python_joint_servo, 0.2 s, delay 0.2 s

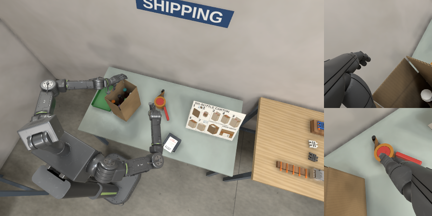R joints 38 36 -45 88 64 -60 84, 568 -109 1057, -9 85 -52, 71 -31 -63, 25, tips 46 87 63, 22 120 81, 4 129 86, -15 122 82, -34 103 72. L joints 74 46 -92 96 35 -36 57, 628 147 1117, 26 -11 -96, -90 33 -28, 81, tips 13 31 89, 17 -110 90, 4 -110 91, -11 -111 87, -25 -103 72. Torso joints 931. Base. Camera 126 -495 2370, 35 19 -91, 49 -87 0
right.servo_j([0.660, 0.632, -0.783, 1.536, 1.117, -1.044, 1.475])
right.gripper.move(0.025)
right.move_thumb(0.046, 0.087, 0.063)
right.move_index(0.022, 0.120, 0.081)
right.move_middle(0.004, 0.129, 0.086)
right.move_ring(-0.015, 0.122, 0.082)
right.move_little(-0.034, 0.103, 0.072)
left.servo_j([1.293, 0.807, -1.601, 1.669, 0.610, -0.634, 0.989])
left.gripper.move(0.081)
left.move_thumb(0.013, 0.031, 0.089)
left.move_index(0.017, -0.110, 0.090)
left.move_middle(0.004, -0.110, 0.091)
left.move_ring(-0.011, -0.111, 0.087)
left.move_little(-0.025, -0.103, 0.072)
torso.move(0.931)
base.move(0.000, 0.000, 0.000)

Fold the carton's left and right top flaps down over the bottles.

right.servo_j([0.716, 0.628, -0.872, 1.551, 1.078, -1.008, 1.095])
right.move_index(0.022, 0.120, 0.082)
right.move_middle(0.004, 0.128, 0.087)
left.servo_j([1.365, 0.852, -1.711, 1.638, 0.854, -0.391, 0.831])
left.move_little(-0.026, -0.105, 0.069)
torso.move(0.932)
